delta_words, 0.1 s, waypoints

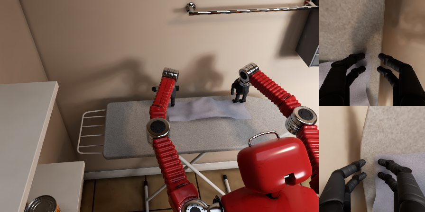R 418 1040 1160, -2 95 31, 5 31 -95, 28, tips 19 -22 147, 18 22 147, -18 22 146, -18 -22 146. L 39 1041 1138, -2 95 31, -5 -31 95, 30, tips 19 22 147, 18 -24 147, -18 -23 147, -18 22 147. Camera 1944, -1 69 72, 100 1 0

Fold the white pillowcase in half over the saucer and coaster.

R up 19 near 4 tipnear 1 open 5t500496500i500504500m500504500r500496500 L right 1 up 19 near 4 tipaway 0 open 4t500504500i500497500m500496500r500505500
